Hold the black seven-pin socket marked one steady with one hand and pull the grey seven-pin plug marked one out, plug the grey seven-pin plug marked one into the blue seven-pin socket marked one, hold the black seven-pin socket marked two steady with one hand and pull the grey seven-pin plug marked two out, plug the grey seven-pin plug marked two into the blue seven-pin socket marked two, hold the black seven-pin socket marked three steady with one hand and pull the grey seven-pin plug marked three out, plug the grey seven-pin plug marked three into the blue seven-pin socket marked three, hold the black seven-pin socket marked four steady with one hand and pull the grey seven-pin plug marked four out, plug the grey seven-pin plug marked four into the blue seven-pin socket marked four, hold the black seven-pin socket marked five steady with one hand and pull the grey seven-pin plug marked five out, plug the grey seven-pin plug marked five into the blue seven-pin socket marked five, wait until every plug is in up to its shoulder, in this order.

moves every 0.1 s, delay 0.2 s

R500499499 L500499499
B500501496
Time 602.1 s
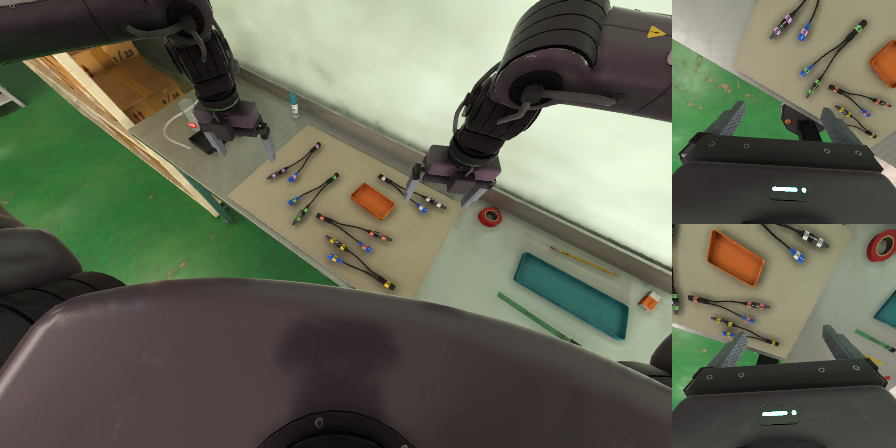C563 R552599316500600500599500486110e611520274 L446597344500600500599500486110e393519294

B500502484
B500504469
B501507456
B501509445
B501509436
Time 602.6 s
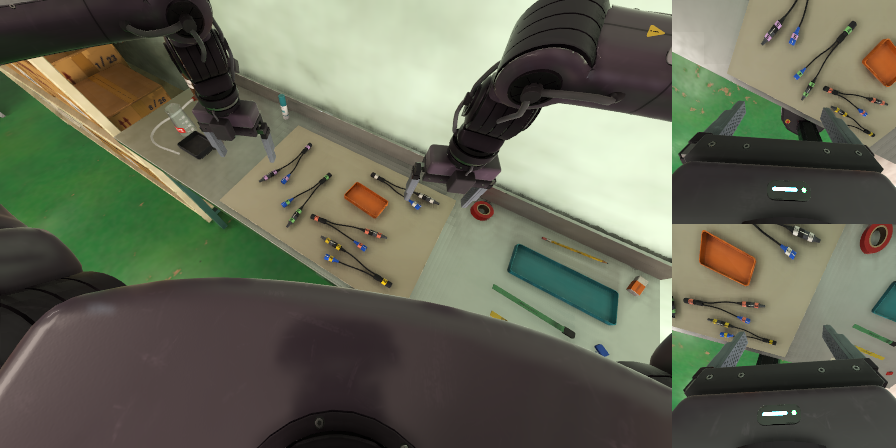C563 R552599316500600500599500486110e610520276 L446597344500600500599500486110e392519292

B501510431
R501500498 L501499498 B501510431
B501510433
B501509439
B501508448
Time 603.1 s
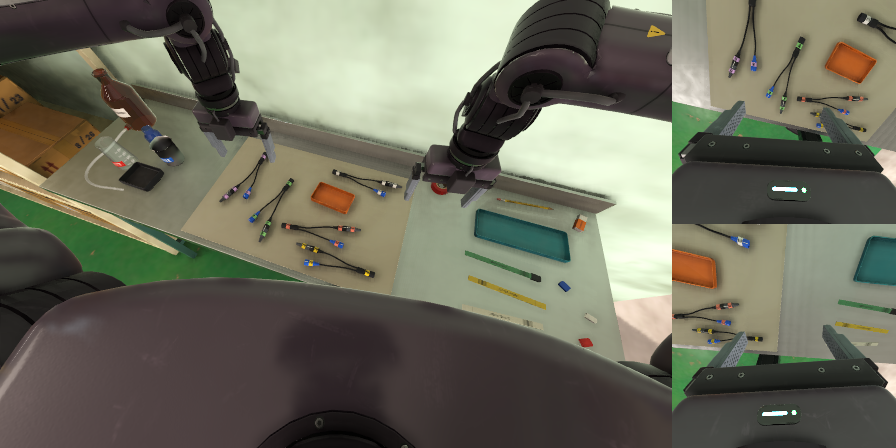C563 R552599316500600500599500486110e610520276 L446597344500600500599500486110e392519291

B500506460
B500504474
B500501489
hold
hold
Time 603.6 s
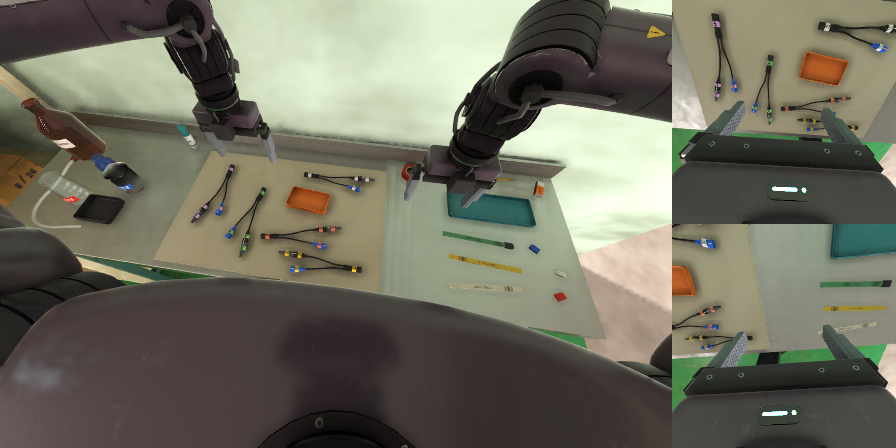C563 R552599316500600500599500486110e611520274 L446597344500600500599500486110e393519293

hold
R498503504501496500460e495496503 L506503501501504500460e506496504
R495508510503491500460e492493506 L514508504503509499460e511492506
R492513519505484500460e491501512 L524514509505515499460e515495511
R489519526507477500500 L533519513507521498500e518501516
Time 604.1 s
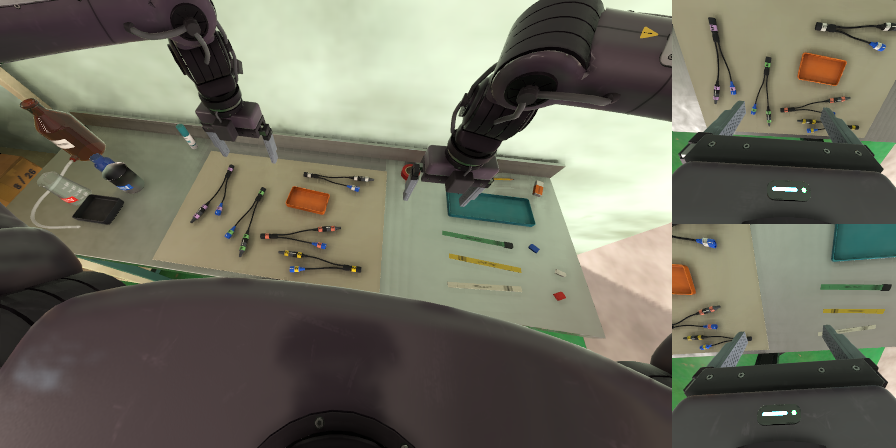C563 R551600317500600501600500491110e610519274 L448598345500600501598500482110e394518294

R485525533509472501460 L542526516508527496500e519510520
R483527538510468502460 L547528518508531495460
R483527538510467504460 L548529518508532494460
R483527537509468505462 L547528518508531493460
R483527537509468506500e489515514 L547527517507530492469
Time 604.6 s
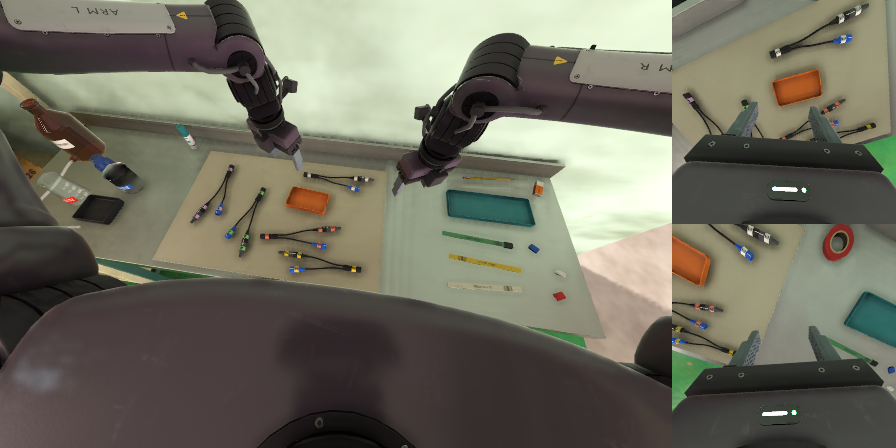C563 R543613335494599514592500540070e604523281 L469612354509599512579500438069e403520303

R483526536508469506500 L546527517506530491500
R483526537507469507500 L546528518505530491500
R483526537506468508500 L545528518504530491500e537522518
R485525535505470509500 L543526517503529491500e538520515
R487521531504474508500 L538522515502526491500e539522512
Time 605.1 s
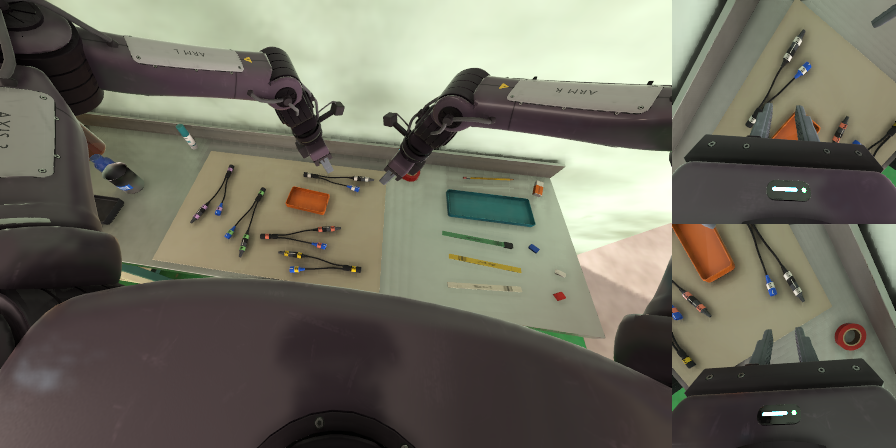C563 R533629356472595517553500585032e598532289 L494628364531595510532500405032e417529313

R489516523503479506500 L530517511501520493500
R491511516502485505500 L522511507500514495500
R494506510501491503500 L513507504500509496500
R497503505501494502500 L508504502501506498500
R498501502
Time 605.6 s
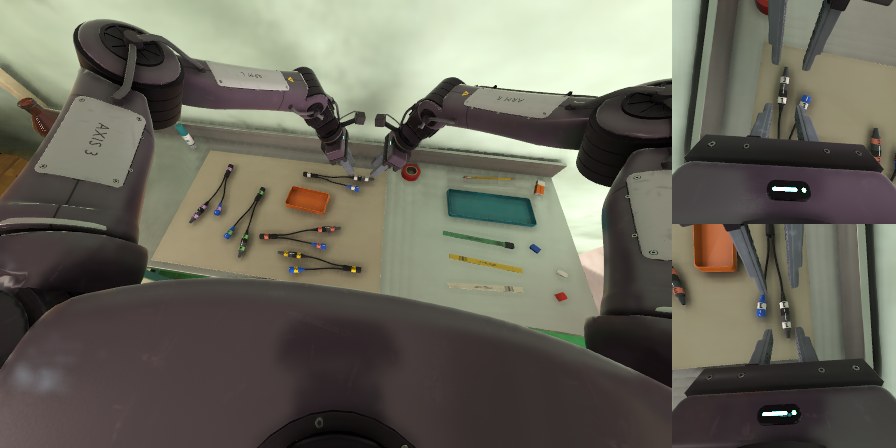C563 R527638369456590506514500599032e584541297 L511638371544590496493499400032e435538318

L501500499500500499500
R500499498
hold
hold
hold
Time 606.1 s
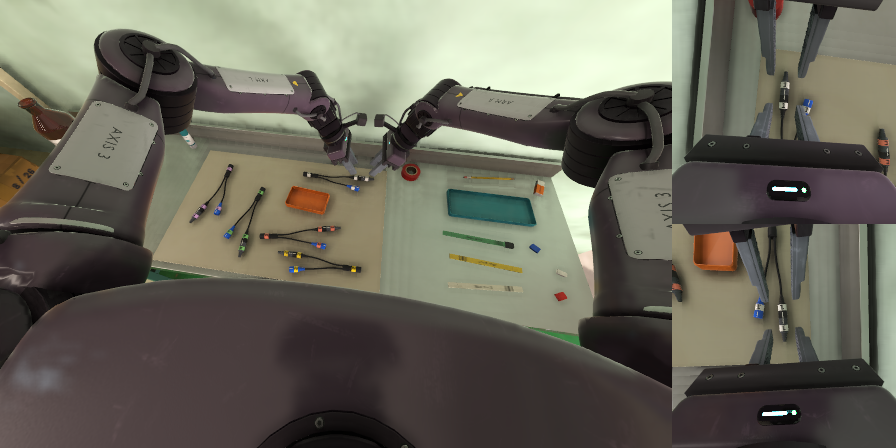C563 R526639370455589505511500599032e581543299 L513639372546589495489500401032e438541319

R500499498 L499498498
R501499497
hold
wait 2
R495504499 L503504498500500501500
R491510499 L507510498
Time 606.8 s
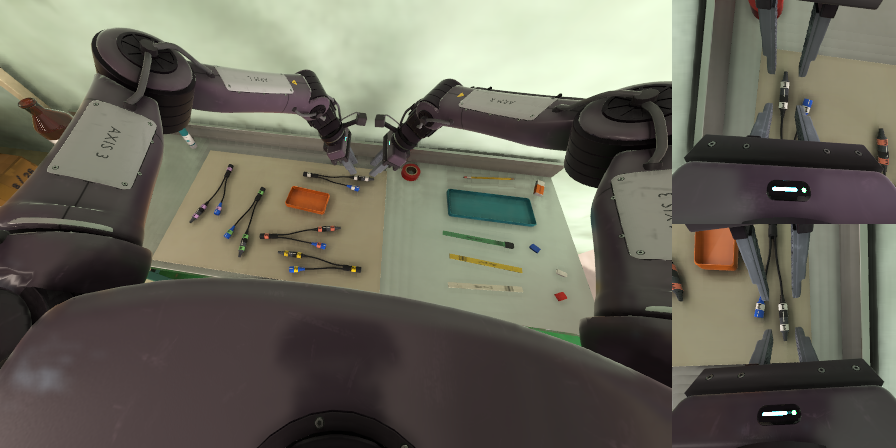C563 R527638370455589505511500599032e581542299 L512638372546589495489500401032e438540319

R490516500 L508516497500501500500
R491519500500501500500 L507520498
R494519499 L504519498
R498516498 L501516498
R500511498 L500511498
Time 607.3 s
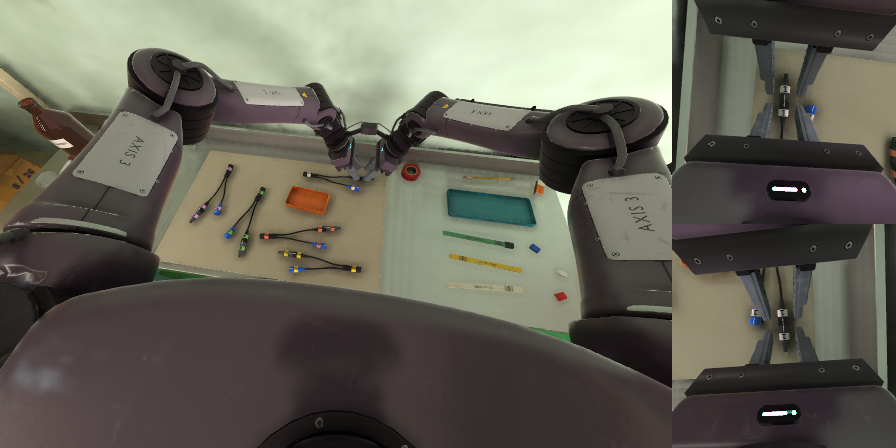C563 R522646371455589505511500599032e577547300 L516647371545589494488500401032e443545319

R500506498 L500506498
hold
R500500498 L499500499
R500500498500500500468 L499499499500500500468
hold
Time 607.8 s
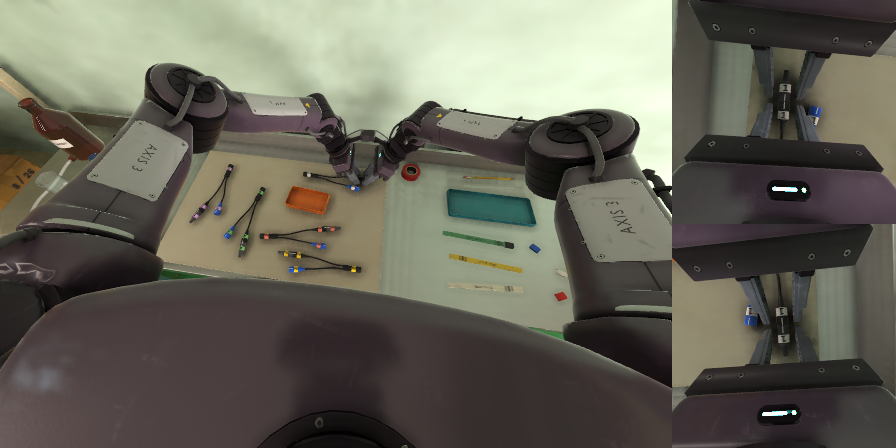C563 R522651371455589505511500599032e575551300 L516651371545589495489500401032e445549319

R500499498
hold
hold
hold
hold
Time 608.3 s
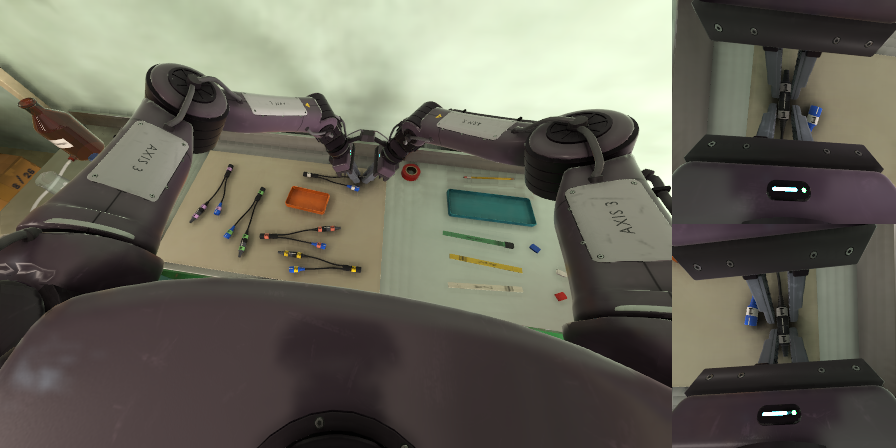C563 R522651371455589505511500599015e575551300 L516651371545589495488500401017e445550319

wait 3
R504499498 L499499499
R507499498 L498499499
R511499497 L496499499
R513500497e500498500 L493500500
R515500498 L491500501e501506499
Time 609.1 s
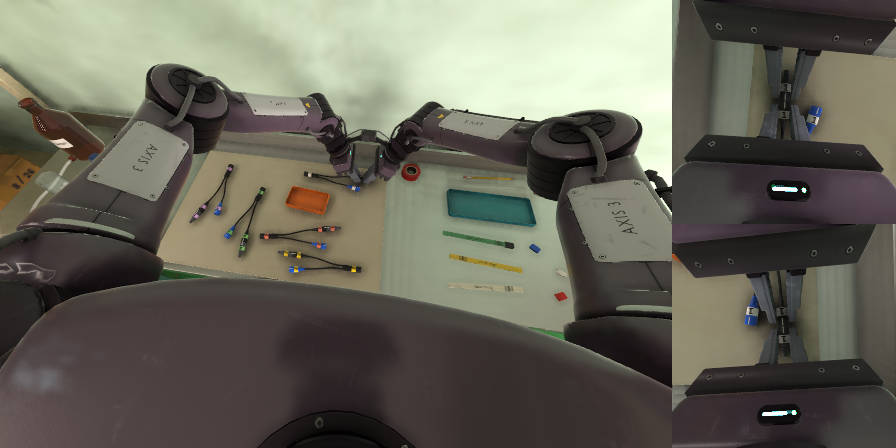C563 R523651370454589505511500599015e576551300 L517651371546589494488500401016e445550319

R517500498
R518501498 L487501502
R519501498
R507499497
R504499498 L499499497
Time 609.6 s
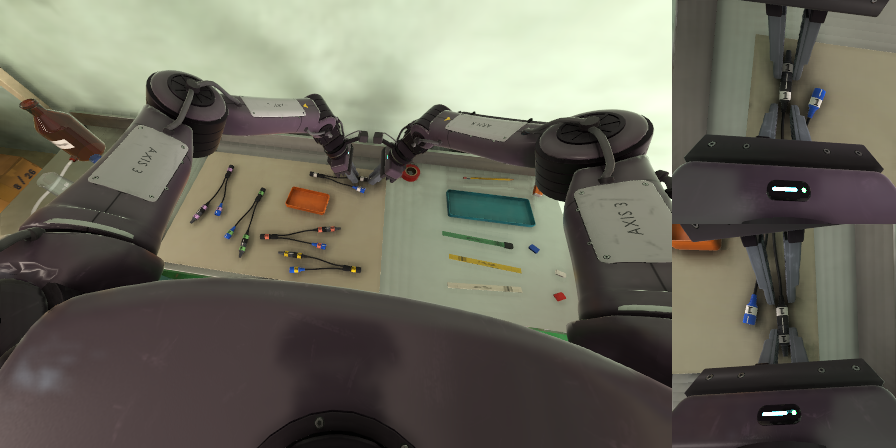C563 R528652370455589505512500599015e578551300 L514652372545589495489500401017e444552319

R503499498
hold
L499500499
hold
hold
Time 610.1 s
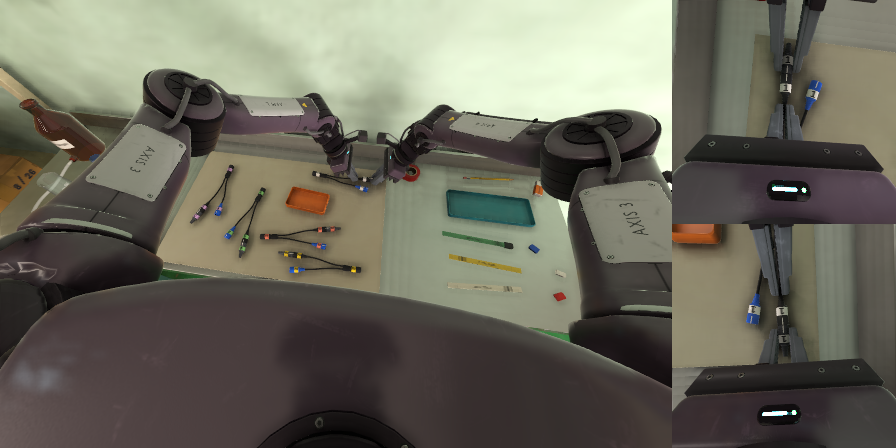C563 R530652370455589505511500599015e579551299 L514652371545589494488500401003e443551319

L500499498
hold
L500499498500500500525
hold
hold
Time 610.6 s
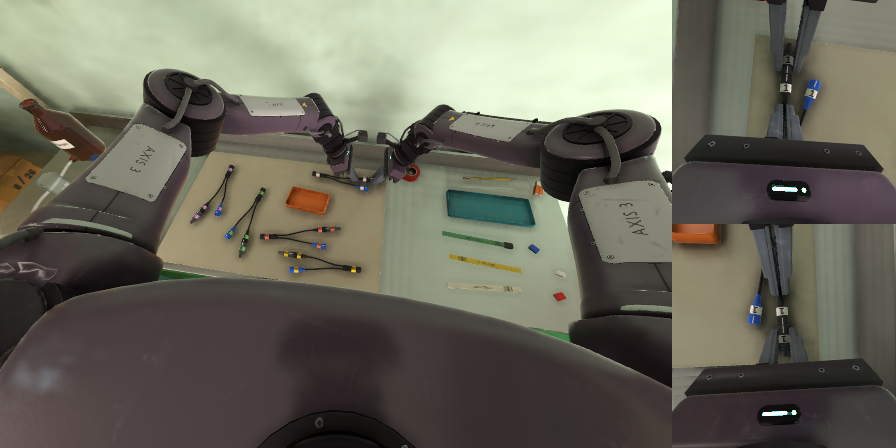C563 R530652370455589505511500599015e579551299 L514652371545589495489500401003e443551319

hold
hold
L499499499
L500499499
L504499498
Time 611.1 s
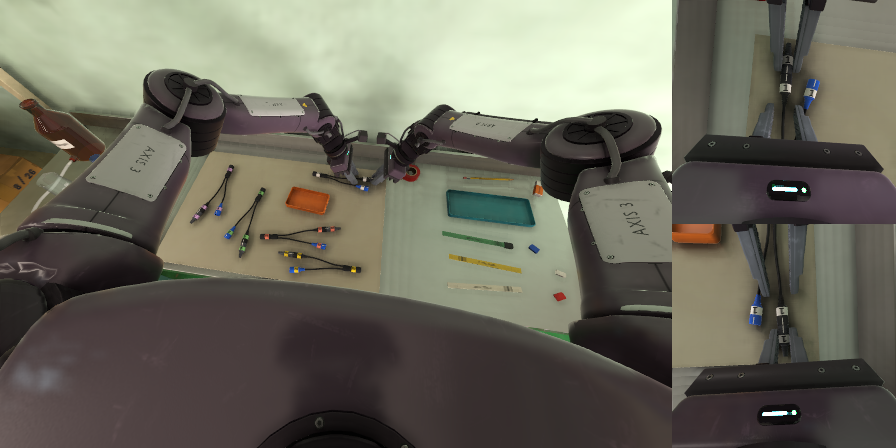C563 R530652370455589505511500599015e579551299 L514652371545589494489500401028e443551319

L510499497
L515499496
L518500496
L515500497
L510499497
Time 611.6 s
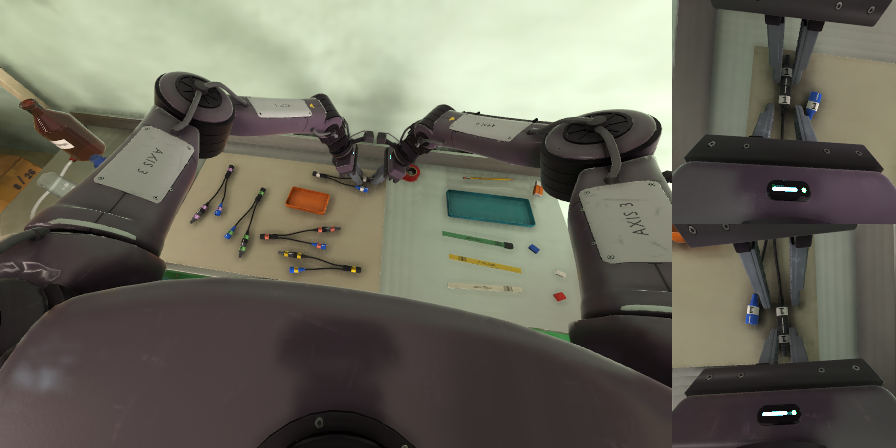C563 R530652370455589505511500599015e579551299 L519652371545589494489500401028e446552319

L505499498
L500499498
hold
L499499499501499500472
hold
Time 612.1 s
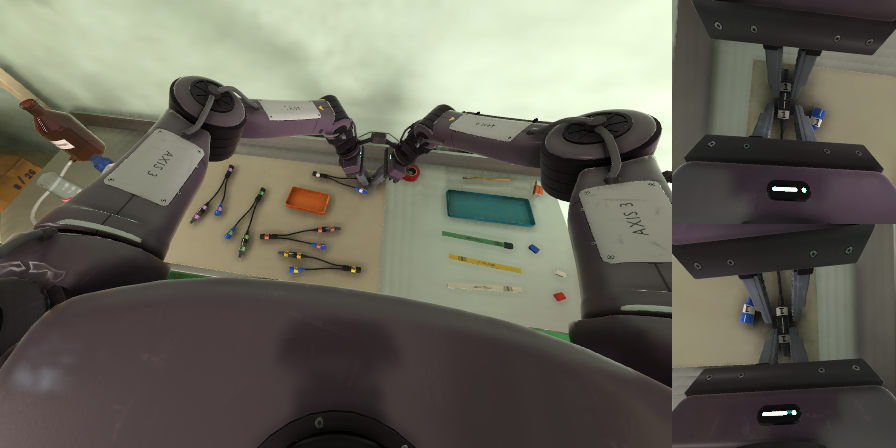C563 R530652370455589505511500599015e579551299 L523652370545589494488500401028e450553318

L499499498500500500500
hold
hold
hold
hold
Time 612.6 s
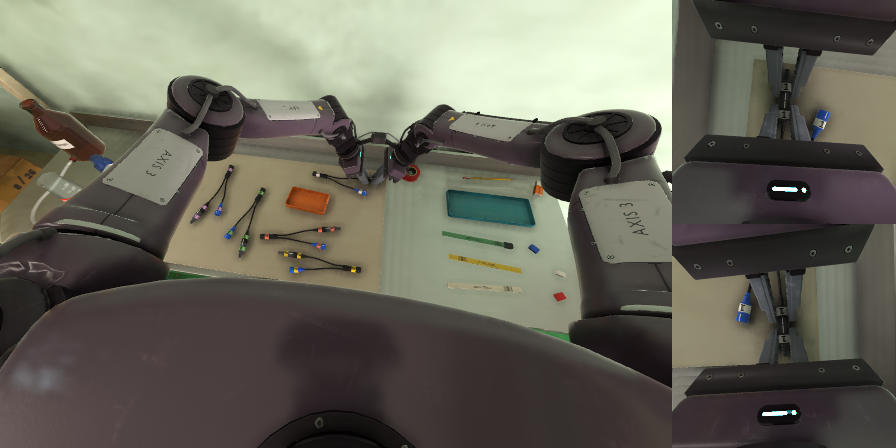C563 R530652370455589505511500599015e579551299 L523652370545589495489500401016e450553318

hold
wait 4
R503499498 L498499498
R507499498 L497499498
R510499498 L495499499
R513499498 L493499499
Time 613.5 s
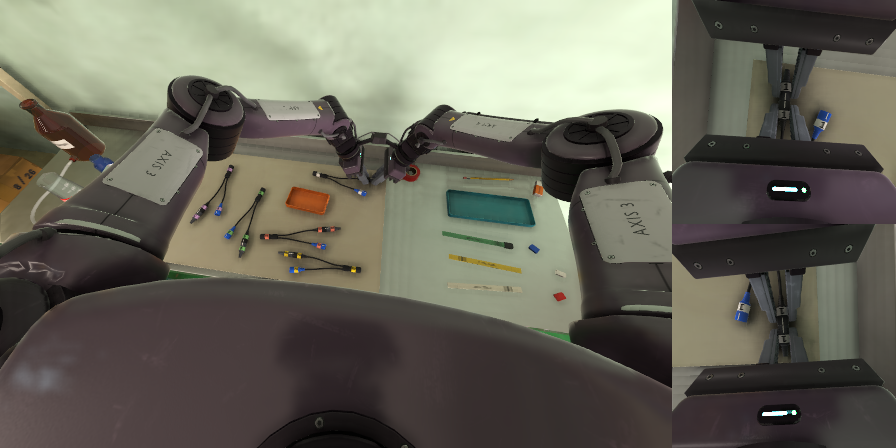C563 R530652369454589505511500599015e580551299 L524652370545589495489500401016e450553318

R514500498 L491500500
R515500499
R515500499
R515500499 L487500502
R515500499
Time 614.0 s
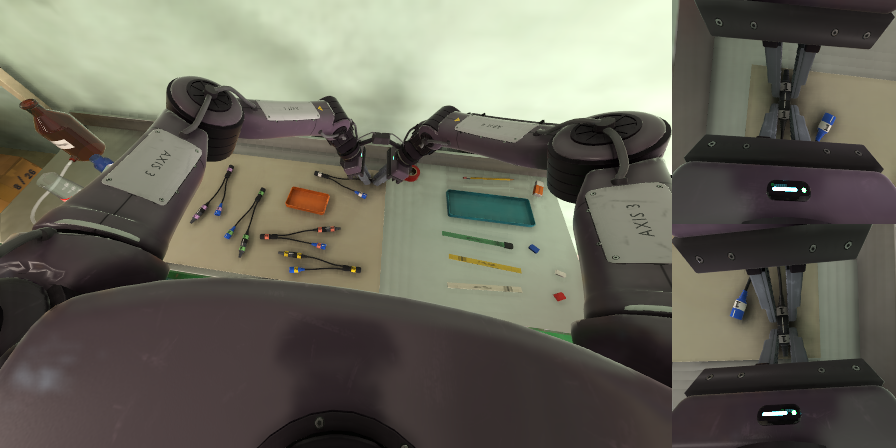C563 R531652369453588505510500599015e581551298 L525652369547588495488500401016e449553318

R516501500
R516501500 L485501503
R517501499
R517501499
R512499499
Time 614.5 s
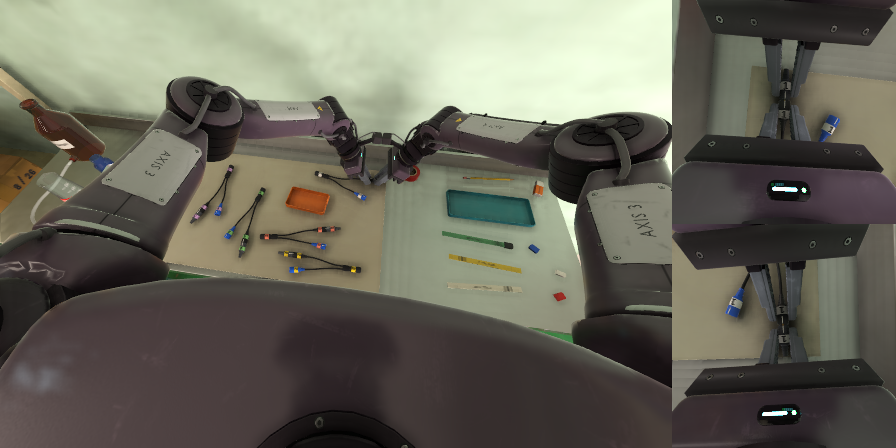C563 R532652369452588505510500600015e582551298 L525652369547588494488500401016e449553318

L498499499
R501499499
R501499498 L499499498
R501499498 L499499498
hold
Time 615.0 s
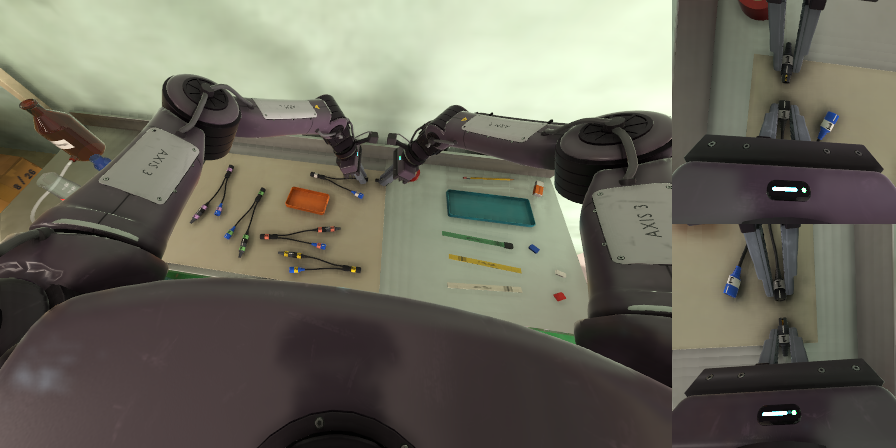C563 R537652369455589505511500599015e583550298 L521652370545589495489500401016e448553318

hold
hold
R500499498
L499499498500500500516
hold
hold
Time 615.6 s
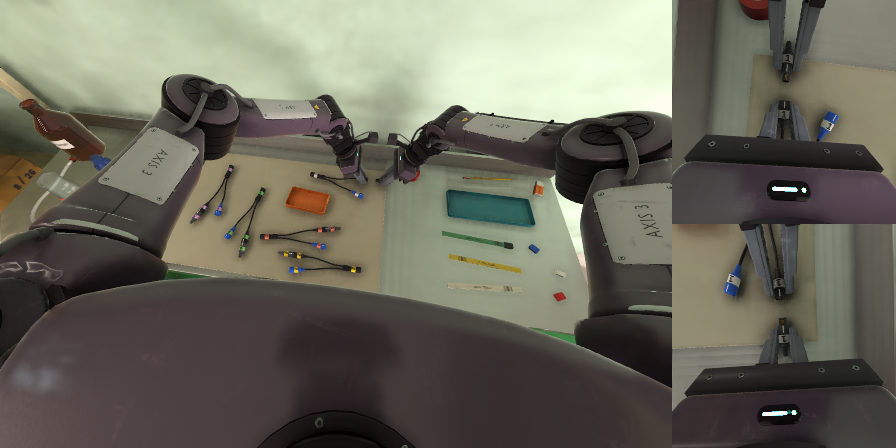C563 R537652369455589505511500599015e584550298 L521652370545589495489500401016e448553318

hold
L499499499
hold
R499498499 L499498498
R499494498 L499491498
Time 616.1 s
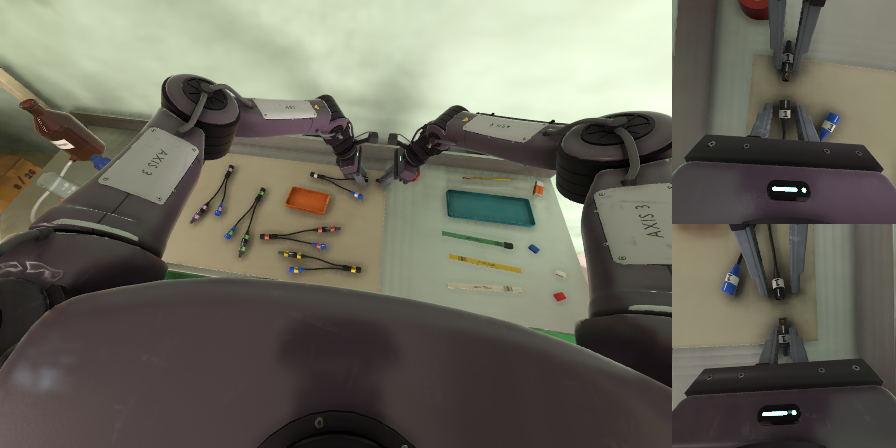C563 R537652369455589505511500599015e584550298 L521652370545589495489500401032e448553318

R499489496500501500500 L499483497500501500500
R495489486500507500500 L497482490500507500500
R491491476500513499500 L494485481500513500500
R489493470500516499500 L493490477500517500500
R488496469499517499500e521498487 L494494476500518500500
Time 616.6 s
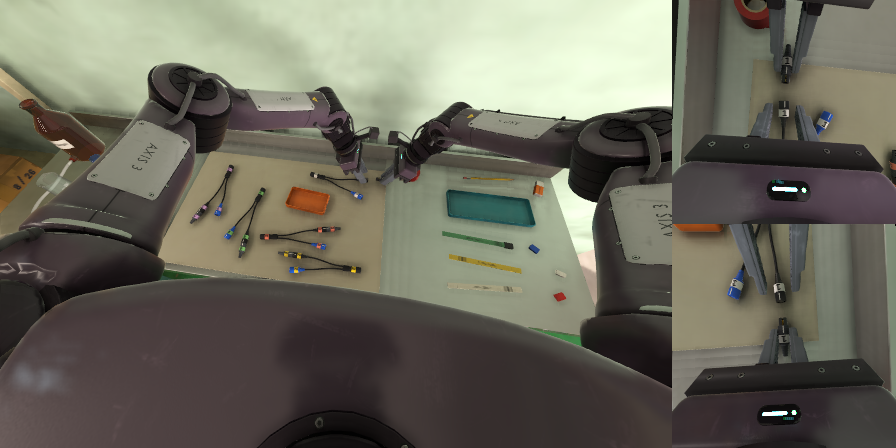C563 R537649366455589507516500599015e588547296 L521647369545589493484500401032e446548319

R487498469499518500500e517498489 L494497476500518500500
R487498471500517500500e515503489 L493498478500517500500
R490499477500513499500e510503491 L494499482500513500500
R493499483499509499500 L497499487500509500500
R496499491 L497500493499505500500
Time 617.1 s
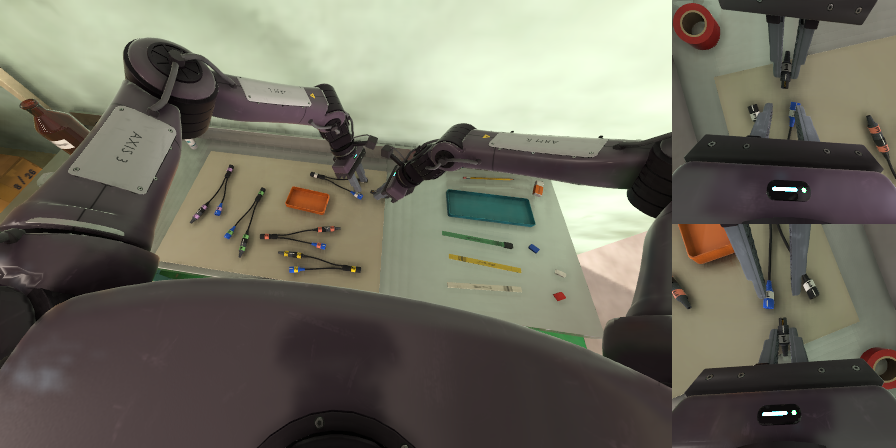C563 R530647350461590521547500588015e601546288 L518644357540589479453500412032e444542319

R499499497500501500500
R500500499
hold
hold
hold
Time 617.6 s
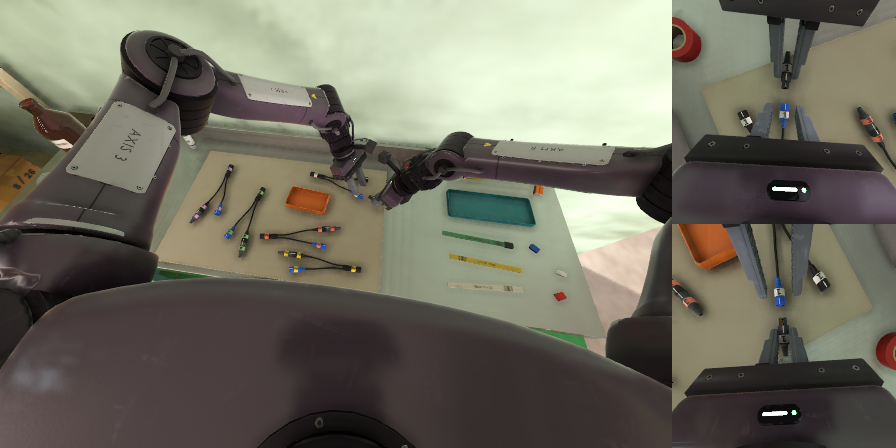C563 R529646346464590523555500584015e603546286 L517643354538589475446500416032e444541319

R498499499
hold
hold
hold
R496501500 L498505498
R492504501 L496511498
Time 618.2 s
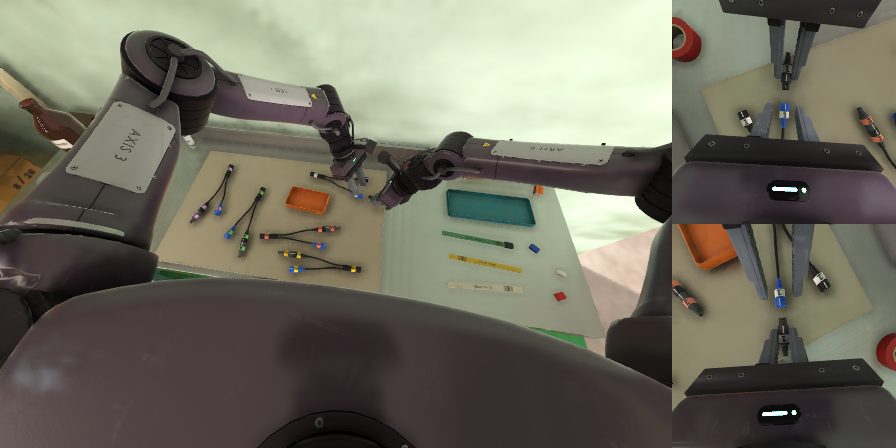C563 R528646346464590523554500584015e603546287 L517643354538589475446500416032e444541319

R493506501 L496514499
R496507501 L498515499e506517500
R498505500 L499512499
R499503499 L499507498
L499503498
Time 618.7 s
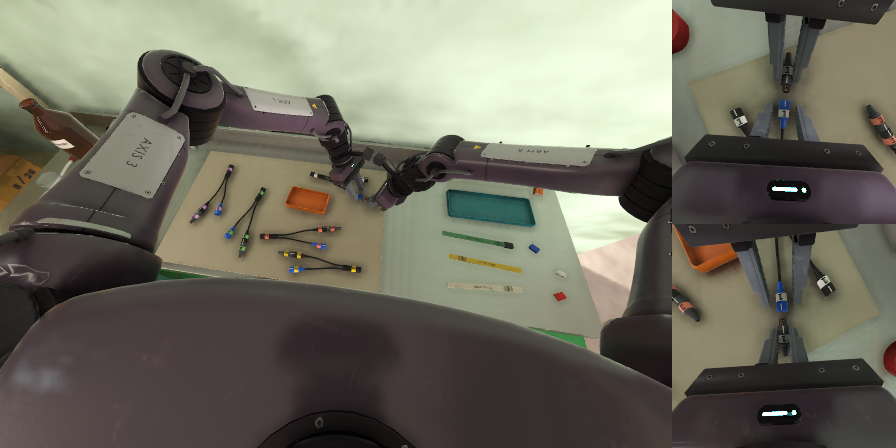C563 R526650347464590523554500584015e601548288 L516650353538589475446500416032e445546319

hold
hold
L500499499501500500468
hold
hold
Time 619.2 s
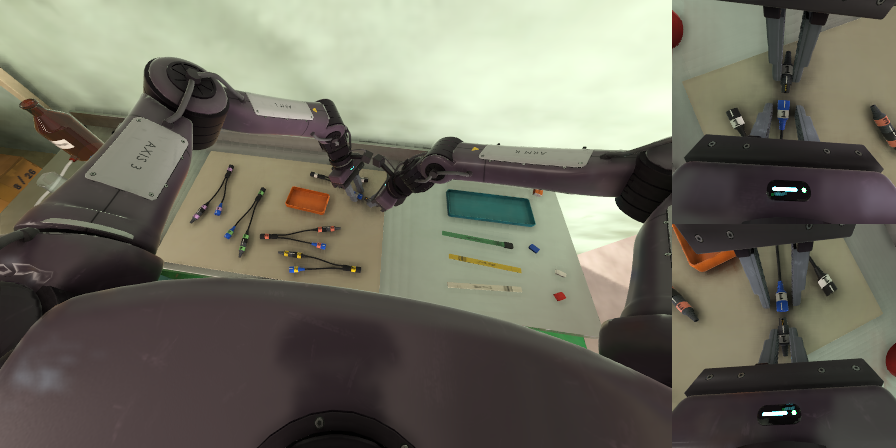C563 R526650347464590523554500584015e600548288 L516652354538589475446500416032e445548319

hold
hold
L499499499
hold
hold
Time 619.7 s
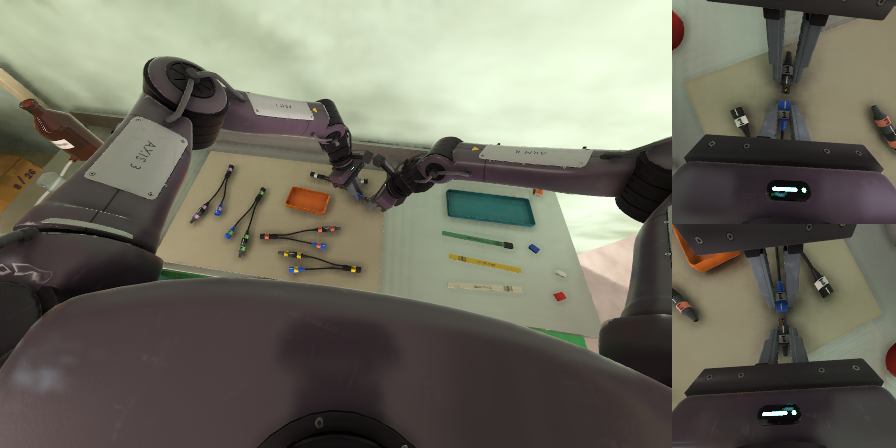C563 R526650347464590523554500584015e600548288 L516652354538589476446500416016e445548319

hold
hold
hold
hold
R498500500501500500500 L499498499
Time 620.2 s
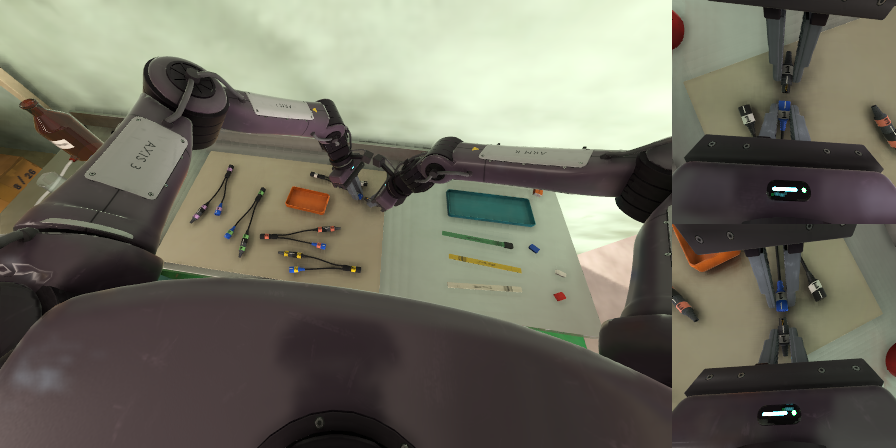C563 R526650347464590523554500584015e600548288 L516652354538589476446500416016e445548319

R497500500 L499498499499500501500
R496500501502500499500 L499497499499500503500
R495500502503500499500 L499496498499500504500
R495500502
R496499502501501500500
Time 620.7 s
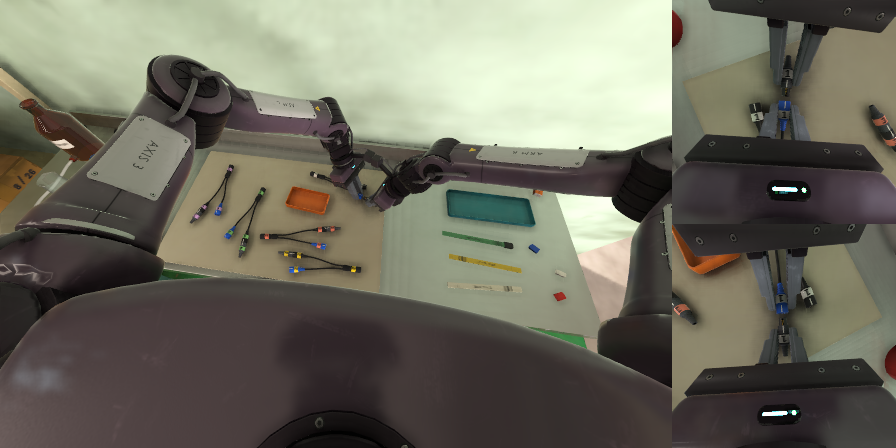C563 R525651348464590525554498584015e600549289 L516651354536590475446498416016e447547319

R495498503
R494499503
hold
R496498501
hold
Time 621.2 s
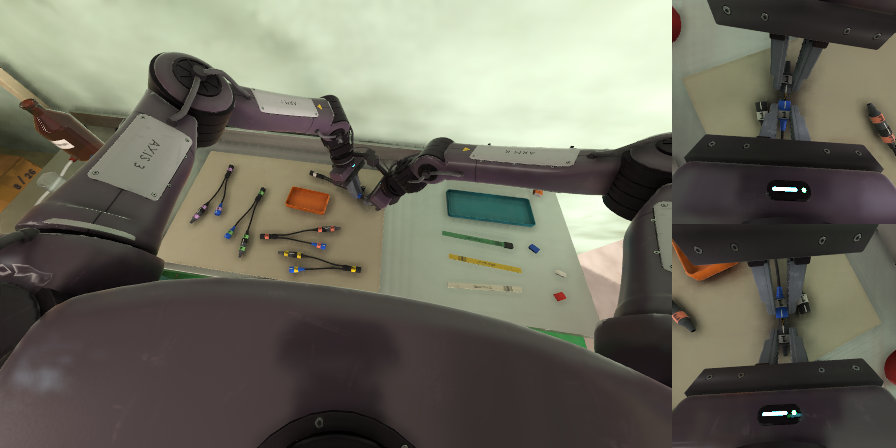C563 R523651349465590526555497583015e598549290 L515651354534591475446497416016e448546319

hold
R500498498
R503498496
L502499497
R500499499
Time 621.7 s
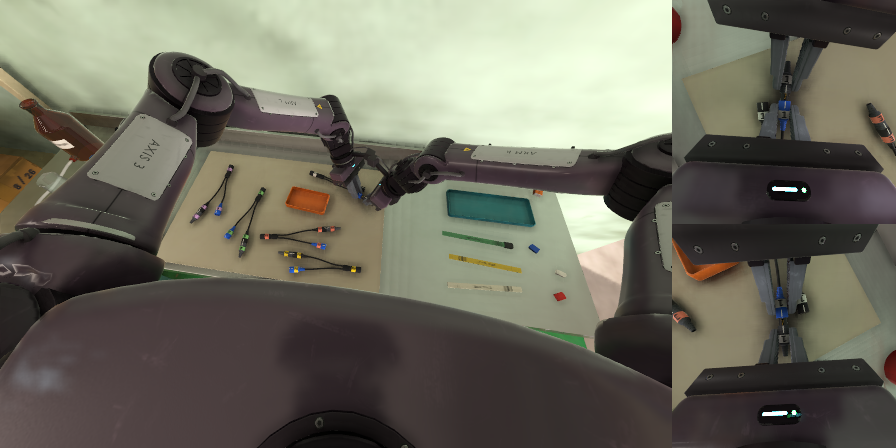C563 R523651349465590527555497583015e598549290 L515651354534591475446497416016e448546319

R497499501
R494499502
R495499501
R497499500
hold
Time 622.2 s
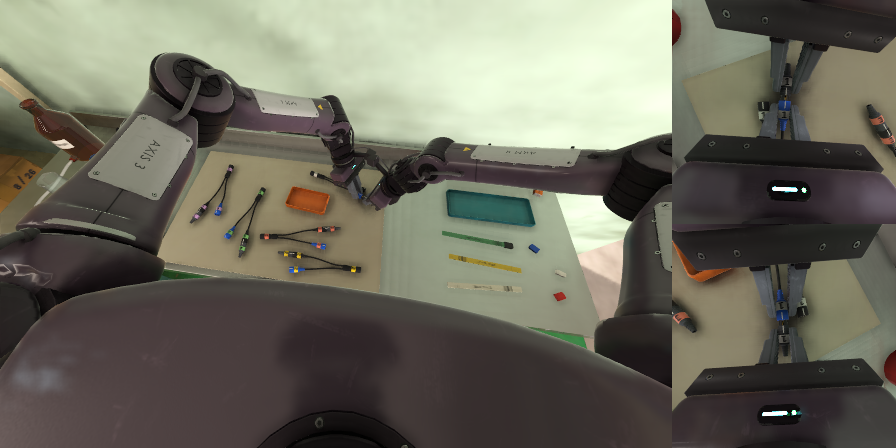C563 R522651349465590527555497583015e598550290 L516651354534590474446497416016e448547319

hold
R495499502 L504499496
R491499504 L506499494
R488498505 L509499491
R486498507 L513498489
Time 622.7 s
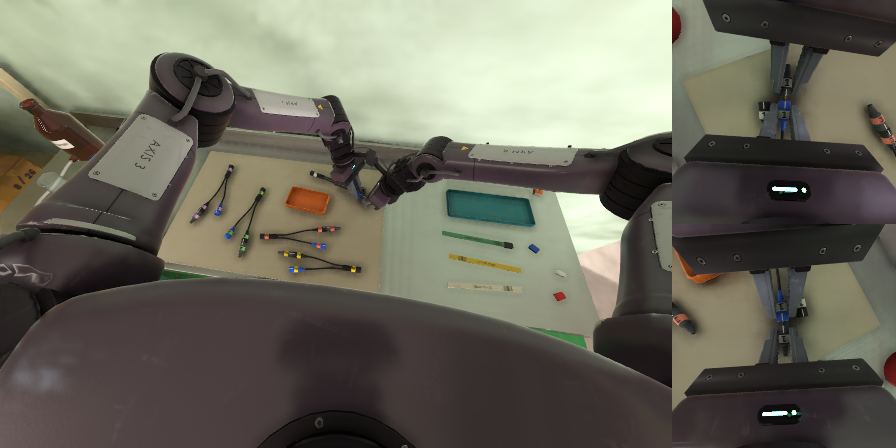C563 R522651350465590526555497583015e597550290 L515651354533591475446497416016e448547319

R485497508502499502500 L515497488
R484496508 L517496486
hold
R487495506 L514497488
R491495503 L509497491
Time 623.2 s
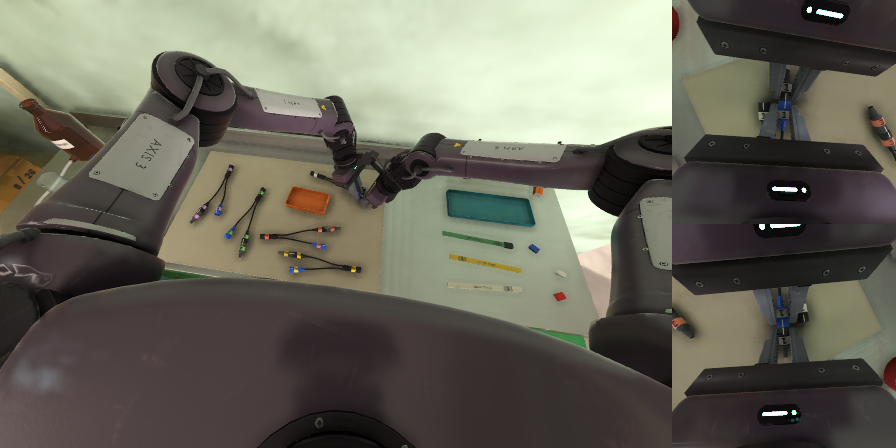C563 R521652350468591525555497584015e594550292 L516651354531592477447497415016e449546319

R496495500e503499498 L504498494
R499496498 L501499497
R502497497 L498500499
R502498497 L497501500
hold
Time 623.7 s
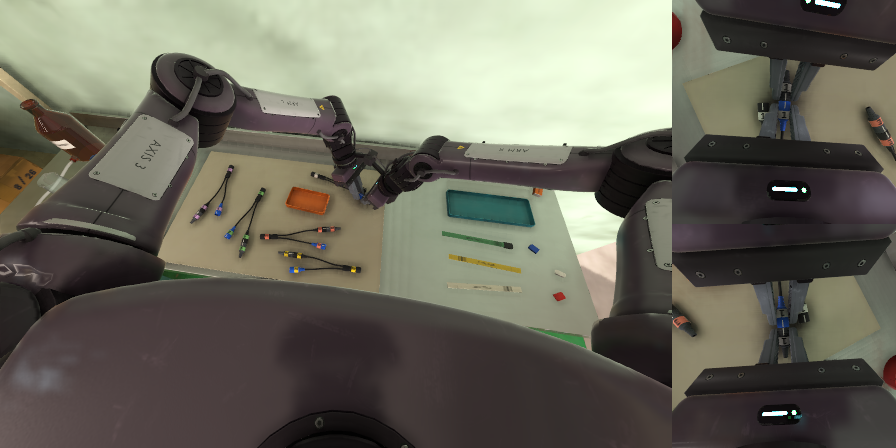C563 R521651350465590526555496584015e596549291 L517651353534590474446497416016e448547319

hold
R500501499499500496500 L496502501500499498500
R499503500497500492517 L496503501499499497516
R499502500498501494500 L497502500499499498500
hold
